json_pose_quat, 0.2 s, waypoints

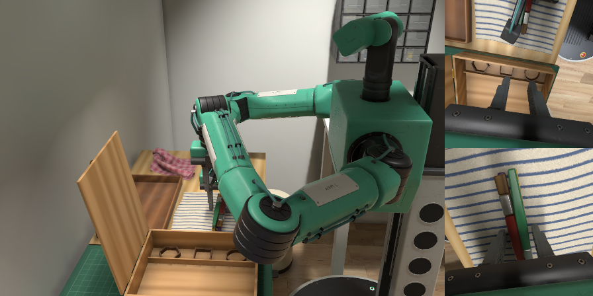R 484 46 808, 0 -1 -100, 100 -1 0, 42. L 475 211 981, 0 0 -100, -100 -1 0, 30. Base. Camera 340 1185 1575, 10 -89 -44, -99 -10 -2
{"right": {"position": [0.484, 0.046, 0.808], "rotation": [0.001, 0.709, 0.705, -0.004], "gripper": 0.042}, "left": {"position": [0.475, 0.211, 0.981], "rotation": [0.001, 0.712, -0.702, 0.000], "gripper": 0.030}, "base": [0.000, 0.000, 0.000]}

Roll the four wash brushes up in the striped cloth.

{"right": {"position": [0.484, 0.047, 0.808], "rotation": [0.001, 0.710, 0.704, -0.004]}, "left": {"rotation": [0.001, 0.712, -0.702, -0.001]}}
